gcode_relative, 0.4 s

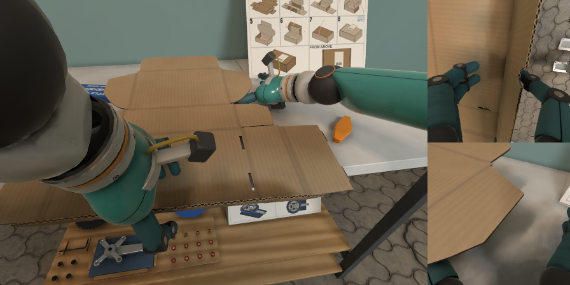R 702 -151 797, 75 55 -38, 61 -79 8, 126, tips 0 -103 125, 12 101 130, -12 101 129. L 371 26 812, 38 -20 -90, -92 -3 -38, 61, tips 0 40 146, 12 -38 147, -12 -38 147. Base. Head -8 39. Camera 193 -12 1044, 77 -11 -63, -14 -99 0

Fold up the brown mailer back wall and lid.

T1 M100 (thumb) 0.0 1.2 0.1
T2 G91 G1 X21.9 Y-8.3 Z-31.2 A-1.4 B-3.7 C2.1 S64.9
T2 M100 (thumb) 0.0 1.0 0.0
T2 M100 (middle) 0.0 -1.8 0.0
